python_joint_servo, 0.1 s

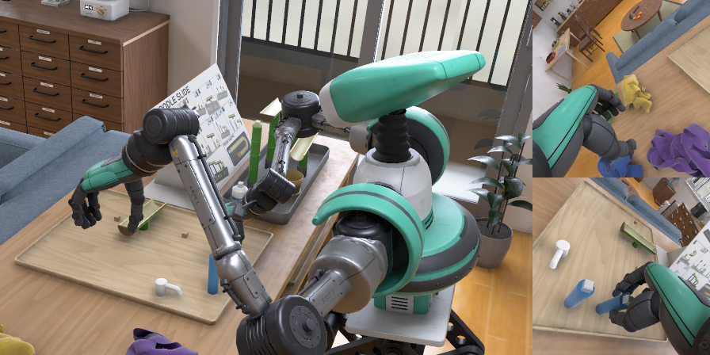R joints 95 27 -97 130 49 -103 117, 387 -17 83, 0 0 -100, 96 -27 0, 20, tips 15 26 125, 24 60 126, 6 62 126, -10 40 66, -22 39 60. L joints 88 84 -35 111 88 -98 25, 433 388 370, 0 -1 -100, -100 -1 0, 50, tips 15 -14 124, 21 -79 126, 4 -80 125, -12 -80 122, -27 -82 109. Torso joints 215. Base. Camera -63 1220 975, 25 -84 -47, -94 -33 9
right.servo_j([1.658, 0.475, -1.691, 2.268, 0.847, -1.804, 2.034])
right.gripper.move(0.020)
right.move_thumb(0.015, 0.026, 0.125)
right.move_index(0.024, 0.060, 0.126)
right.move_middle(0.006, 0.062, 0.126)
right.move_ring(-0.010, 0.040, 0.066)
right.move_little(-0.022, 0.039, 0.060)
left.servo_j([1.534, 1.467, -0.616, 1.932, 1.538, -1.703, 0.433])
left.gripper.move(0.050)
left.move_thumb(0.015, -0.014, 0.124)
left.move_index(0.021, -0.079, 0.126)
left.move_middle(0.004, -0.080, 0.125)
left.move_ring(-0.012, -0.080, 0.122)
left.move_little(-0.027, -0.082, 0.109)
torso.move(0.215)
base.move(0.000, 0.000, 0.000)

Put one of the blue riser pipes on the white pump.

right.servo_j([1.685, 0.479, -1.670, 2.278, 0.886, -1.814, 2.030])
right.gripper.move(0.004)
right.move_thumb(0.015, 0.027, 0.125)
right.move_index(0.024, 0.059, 0.125)
right.move_middle(0.006, 0.056, 0.126)
right.move_little(-0.021, 0.039, 0.059)
left.gripper.move(0.051)
left.move_thumb(0.015, -0.013, 0.124)
